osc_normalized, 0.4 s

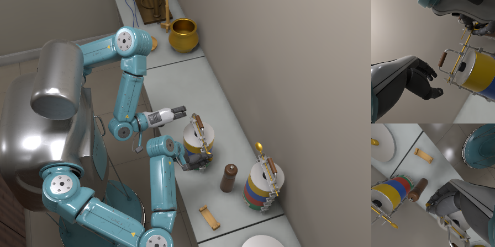R 525 -120 223, 94 21 -26, -26 -4 -97, 0, tips 14 40 125, 20 55 125, 4 55 126. L 441 45 265, 59 49 -65, -77 10 -63, 34, tips 15 -22 125, 21 -71 126, 4 -71 126. Base. Camera 355 -643 1247, 9 55 -83, 99 -15 1

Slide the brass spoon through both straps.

[-0.011, 0.063, -0.001, 0.000, 0.000, 0.000, 1.00, 0.000, 0.000, 0.000, 0.000, 0.000, 0.000, 0.000, 0.000, 0.000, 0.000, 0.000, 0.000, 0.000, 0.000, 0.000, 0.29, 0.000, 0.000, 0.000, 0.000, 0.000, 0.000, 0.000, 0.000, 0.000, 0.000, 0.000, 0.000]
